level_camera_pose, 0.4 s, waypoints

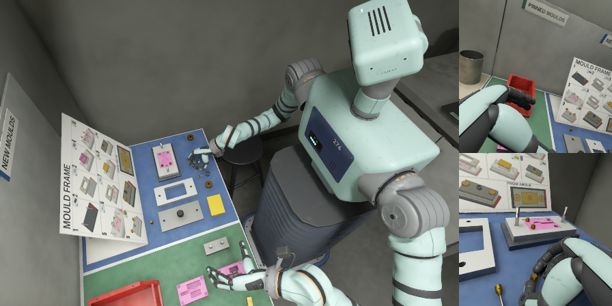R -99 876 556, -25 82 -52, -90 0 43, 6, tips 15 25 91, 15 52 92, 6 36 62. L 21 654 159, -49 44 75, 79 -15 60, 81, tips 13 10 103, 18 -89 104, 3 -89 105. Base. Camera 1682, 4 81 59, 100 -4 0
R475719389475582448410500543006t500500500i500500500m500500500 L505663290451544575579485560081t500500500i500500500m500500500 B500500500

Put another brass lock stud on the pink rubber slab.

R475719389475582448410500543000t500503500i501493500
